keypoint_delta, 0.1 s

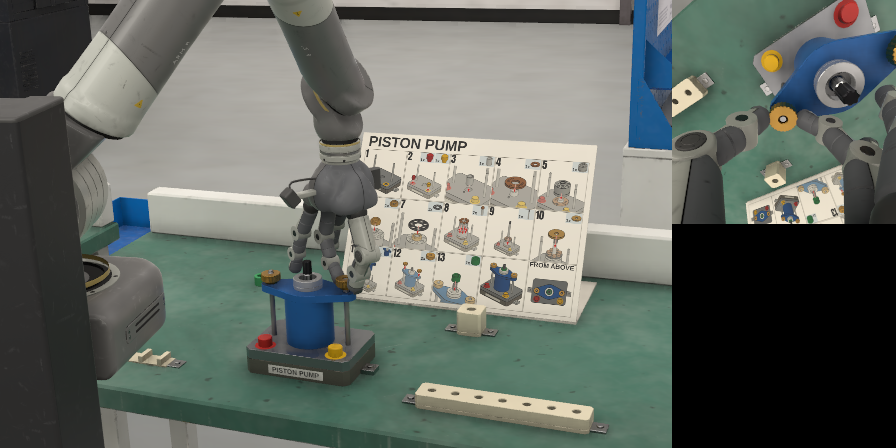R -10 590 1558, 0 100 0, -55 0 84, 24, tips 0 -26 176, 30 95 177, 0 22 178, -30 95 176. Base. Camera 745, -1 31 95, 100 4 0

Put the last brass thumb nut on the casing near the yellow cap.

R500500499481500508518500492t500510497i500500500m500485495r500500499
